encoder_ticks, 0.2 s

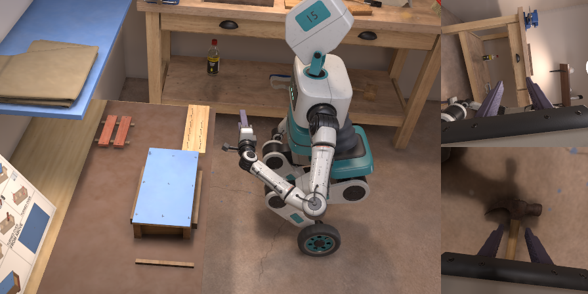R joints -15 25 -27 47 -146 26 -80, 111 -370 31, 0 0 -100, 99 -14 0, 53. L joints 8 61 -19 125 142 -45 12, 352 73 730, 9 -100 0, 0 0 100, 57. Torso joints 22. Base. Camera 477 1669 1974, -2 -75 -66, -100 -3 6
1880,2330,1744,2585,388,2349,1136,53,2137,2741,1829,3475,3664,1530,2189,57,22,0,0,2048

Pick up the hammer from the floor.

1895,2322,1737,2552,405,2335,1118,53,2137,2741,1829,3475,3664,1530,2188,57,22,0,0,2048
